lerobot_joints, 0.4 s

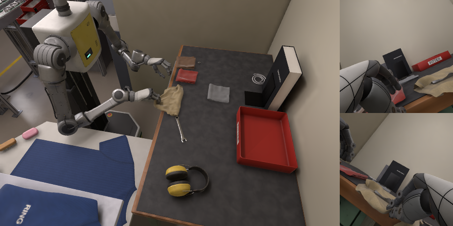R joints -5 22 -38 120 -43 -34 60, 532 -106 936, 67 22 -71, 70 12 70, 0, tips 18 46 135, 29 52 135, 5 52 136, -11 51 131. L joints 1 27 -43 122 -41 -43 73, 540 99 961, 65 -29 -70, -73 1 -68, 35, tips 14 -25 134, 25 -76 135, 6 -77 135, -11 -77 131. Torso joints 789. Base. Camera 761 -887 1820, -12 61 -78, 98 19 -1
{"right_j1.pos": -5.1, "right_j2.pos": 22.2, "right_j3.pos": -38.5, "right_j4.pos": 119.8, "right_j5.pos": -42.8, "right_j6.pos": -34.4, "right_j7.pos": 60.2, "right_grip.pos": 0, "right_thumb_x.pos": 17.8, "right_thumb_y.pos": 46.2, "right_thumb_z.pos": 134.8, "right_index_x.pos": 28.8, "right_index_y.pos": 51.6, "right_index_z.pos": 134.9, "right_middle_x.pos": 5.0, "right_middle_y.pos": 52.4, "right_middle_z.pos": 136.0, "right_ring_x.pos": -11.3, "right_ring_y.pos": 51.2, "right_ring_z.pos": 131.4, "left_j1.pos": 1.0, "left_j2.pos": 27.4, "left_j3.pos": -43.2, "left_j4.pos": 122.4, "left_j5.pos": -41.2, "left_j6.pos": -42.7, "left_j7.pos": 72.6, "left_grip.pos": 34, "left_thumb_x.pos": 14.4, "left_thumb_y.pos": -25.0, "left_thumb_z.pos": 134.1, "left_index_x.pos": 24.9, "left_index_y.pos": -76.2, "left_index_z.pos": 135.3, "left_middle_x.pos": 6.4, "left_middle_y.pos": -76.6, "left_middle_z.pos": 135.0, "left_ring_x.pos": -11.1, "left_ring_y.pos": -77.3, "left_ring_z.pos": 131.2, "t1.pos": 789.2, "forward.pos": 0.0, "left.pos": 0.0, "turn_left.pos": 0.0}

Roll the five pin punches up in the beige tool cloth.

{"right_j1.pos": -6.8, "right_j2.pos": 23.1, "right_j3.pos": -37.1, "right_j4.pos": 119.8, "right_j5.pos": -43.0, "right_j6.pos": -30.7, "right_j7.pos": 61.6, "right_grip.pos": 0, "right_thumb_x.pos": 21.4, "right_thumb_y.pos": 74.2, "right_thumb_z.pos": 122.6, "right_index_x.pos": 20.9, "right_index_y.pos": 38.1, "right_index_z.pos": 129.0, "right_middle_x.pos": 5.9, "right_middle_y.pos": 43.8, "right_middle_z.pos": 131.1, "right_ring_x.pos": -11.3, "right_ring_y.pos": 50.8, "right_ring_z.pos": 130.9, "left_j1.pos": 1.0, "left_j2.pos": 27.4, "left_j3.pos": -43.2, "left_j4.pos": 122.4, "left_j5.pos": -41.2, "left_j6.pos": -42.8, "left_j7.pos": 72.6, "left_grip.pos": 34, "left_thumb_x.pos": 13.9, "left_thumb_y.pos": -24.8, "left_thumb_z.pos": 134.0, "left_index_x.pos": 24.9, "left_index_y.pos": -76.5, "left_index_z.pos": 135.3, "left_middle_x.pos": 6.2, "left_middle_y.pos": -77.1, "left_middle_z.pos": 135.1, "left_ring_x.pos": -11.1, "left_ring_y.pos": -77.2, "left_ring_z.pos": 131.3, "t1.pos": 789.2, "forward.pos": 0.2, "left.pos": -0.1, "turn_left.pos": 0.0}
